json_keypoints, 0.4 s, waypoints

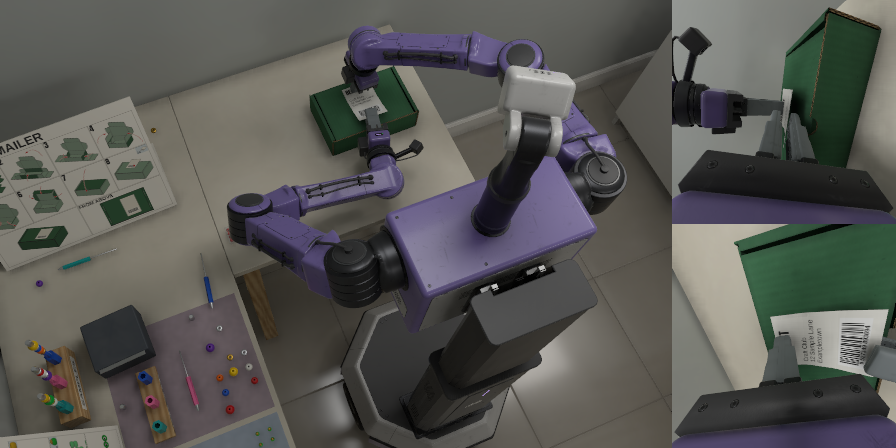R 617 6 884, 21 1 -98, -98 -3 -21, 0. L 517 9 893, 95 -23 -21, -21 5 -98, 12. Base. Camera -304 433 2321, 37 -15 -91, -37 -93 0
{"right": {"points": [591.7, 4.8, 1001.2, 626.4, 5.8, 885.9, 606.8, 5.2, 881.7]}, "left": {"points": [403.1, 36.7, 918.5, 513.7, 9.7, 877.2, 520.3, 8.0, 908.8]}, "base": [0.0, 0.0, 0.000]}

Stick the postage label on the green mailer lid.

{"right": {"points": [592.2, 5.0, 999.1, 626.9, 6.0, 883.8, 607.1, 5.4, 879.6]}, "left": {"points": [388.0, 40.9, 921.9, 498.5, 13.9, 880.4, 505.2, 12.1, 911.9]}, "base": [0.1, 0.0, 0.000]}
